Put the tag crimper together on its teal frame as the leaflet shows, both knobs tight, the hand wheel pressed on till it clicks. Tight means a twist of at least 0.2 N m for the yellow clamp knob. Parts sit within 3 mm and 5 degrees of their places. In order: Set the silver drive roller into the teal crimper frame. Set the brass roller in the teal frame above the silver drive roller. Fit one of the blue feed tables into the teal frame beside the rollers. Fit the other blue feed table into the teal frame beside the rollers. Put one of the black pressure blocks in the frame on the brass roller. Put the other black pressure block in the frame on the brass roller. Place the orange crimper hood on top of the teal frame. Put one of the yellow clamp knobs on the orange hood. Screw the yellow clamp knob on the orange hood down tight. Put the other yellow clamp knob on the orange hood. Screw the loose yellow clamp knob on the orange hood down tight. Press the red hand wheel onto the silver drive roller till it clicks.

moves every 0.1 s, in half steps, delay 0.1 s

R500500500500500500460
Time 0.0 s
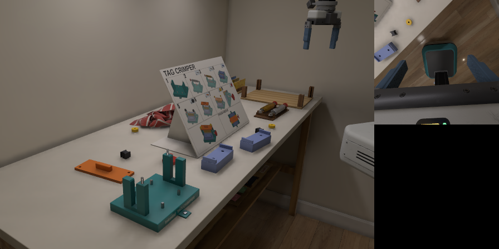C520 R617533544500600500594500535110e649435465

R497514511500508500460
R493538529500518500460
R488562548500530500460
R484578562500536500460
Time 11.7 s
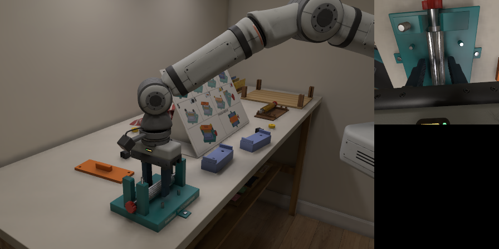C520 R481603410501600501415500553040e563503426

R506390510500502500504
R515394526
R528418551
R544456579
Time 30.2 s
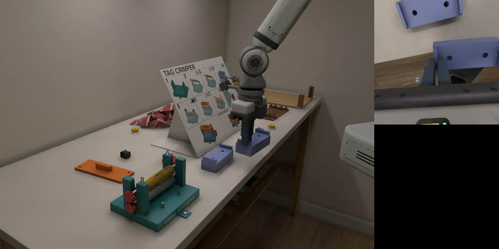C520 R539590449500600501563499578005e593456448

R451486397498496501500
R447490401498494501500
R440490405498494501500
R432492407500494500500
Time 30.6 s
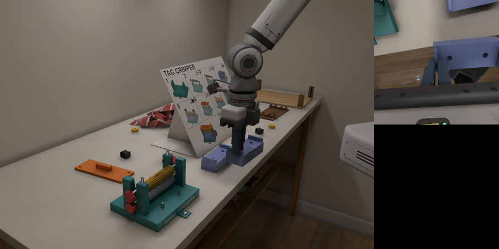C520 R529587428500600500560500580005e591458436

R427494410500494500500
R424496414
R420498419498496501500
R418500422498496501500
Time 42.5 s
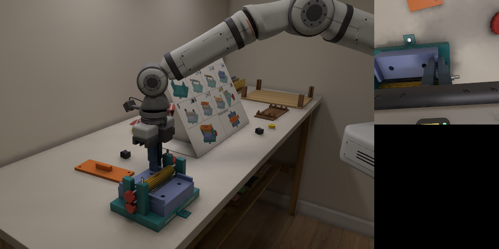C520 R478599429501600500554500584005e562502436

hold
hold
hold
R500484500
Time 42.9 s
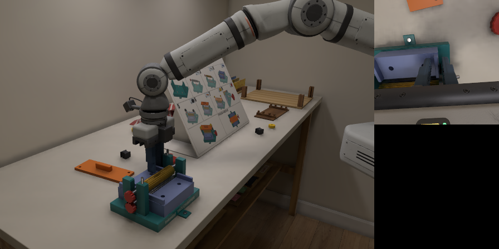C520 R478599429501600500554500584020e562502436

R500454500
R503420501500496500522
R507398505500486500500
R524414526500476500500
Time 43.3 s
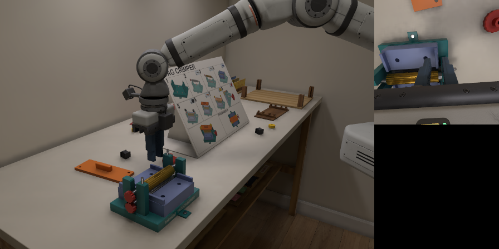C520 R478589429501600500552500585020e564497436

R548456558500472500500
R571494582499472498500
R579512589500472500500
R579516589500472500500
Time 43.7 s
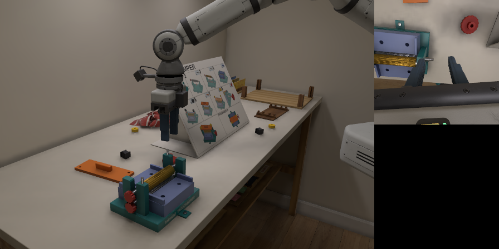C520 R488581441501600500535500594042e571482441

R579518589500472500500
R577518590500472500500
R579518589502472499500
R579516589502472499500
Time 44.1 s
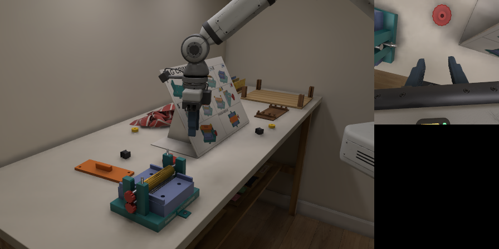C520 R504585459500600499515500599042e578472450

R577516588500472500500
R577516590500472500500
R579518589500472500500
R579518589502472499500
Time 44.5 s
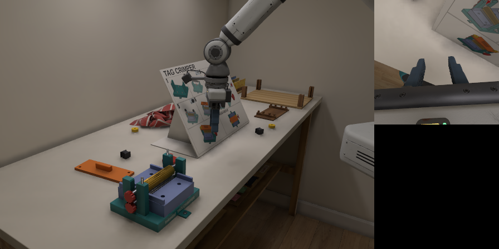C520 R520588477500600500496500600042e585466460

R579518589502472499500
R577516588502472499500
R577516588500472500500
R577518590500472500500
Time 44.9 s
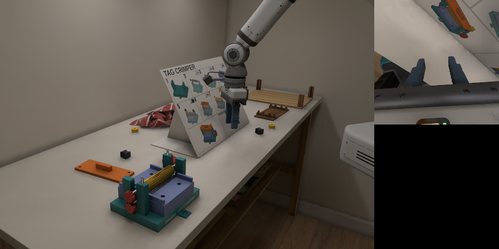C520 R536592495500600500476500597042e592462470

R579518589500472500500
R579516589502472499500
R577516590502472499500
R578518587502474499500
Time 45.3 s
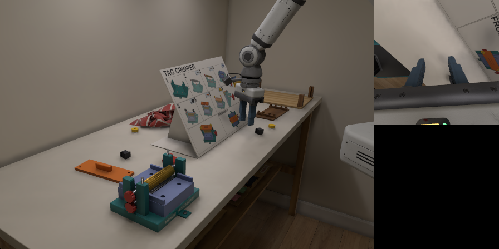C520 R552595513500600500457500590042e598462481

R576518586500474500500
R561524569500478500500
R536536540500484500500
R512536514502492499500
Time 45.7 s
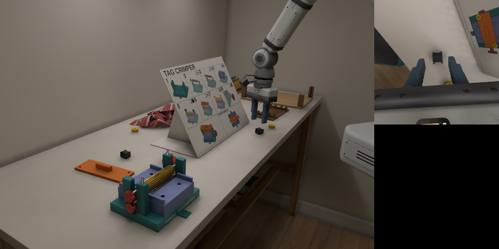C520 R566600528500600499443501582042e605464492

R501520502
hold
R500498500
hold
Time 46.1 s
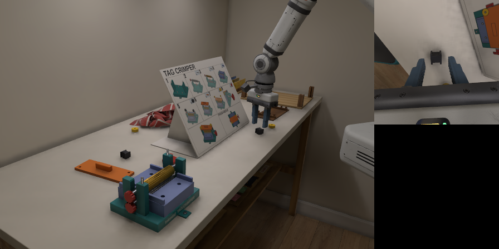C520 R566604529500600500441500581042e604467494

R500502500
R500514500500502500500
R500528500500506500500
R500536500500506500500
R502532499500506500500
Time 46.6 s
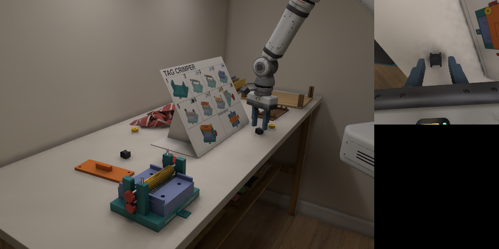C520 R566607529500600500443500582042e602468495

R502518499
hold
R500500500
R500500500501500502460
R500500500500500500460
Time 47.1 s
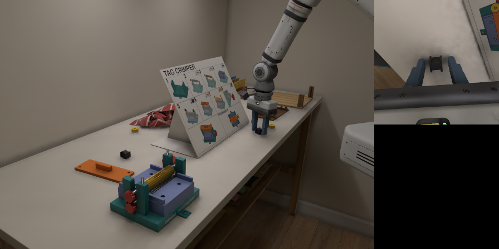C520 R567611529500600500445500583042e601471497

R500498500500500500460
R500498500500500500460
hold
R500500500
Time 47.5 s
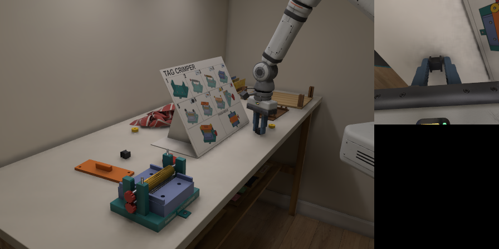C520 R567611529500600500445500583022e601471497

hold
hold
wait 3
R500474500
R500446500
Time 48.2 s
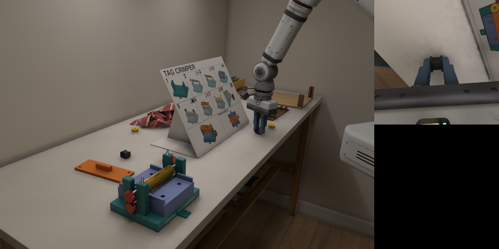C520 R567611529500600500445500583021e601471497

R501416497
R501404497
R500398500
R500404500
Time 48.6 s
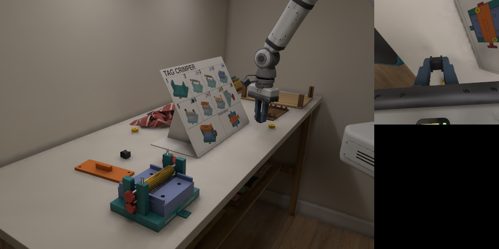C520 R566596529500600500445500584021e607462491

R502422499
R500444500
R500470500
hold
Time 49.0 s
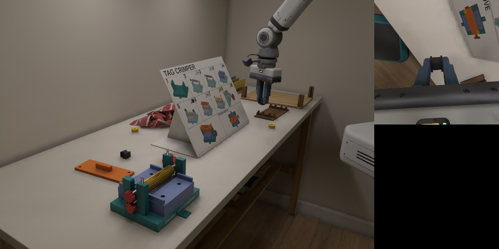C520 R567580529500600500445500584021e613453485

hold
hold
B500500504
B500500516
B500500534
